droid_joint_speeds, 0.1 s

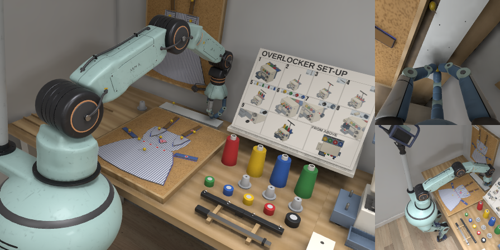R joints 8 56 55 2 58 -7, 649 -90 20, 4 0 -100, 100 -2 4, 5, tips 0 -10 146, 9 5 147, -10 5 147. Torso joints 262. Base. Camera -525 -574 668, 78 40 -49, 50 -86 9

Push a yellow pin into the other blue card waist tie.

[0.00, -0.03, 0.01, 0.00, 0.03, 0.00, 1.00, 0.000, 0.000, 0.000, 0.000, 0.000, 0.000, 0.000, 0.000, 0.000, 0.000, 0.000, 0.000, 0.00]
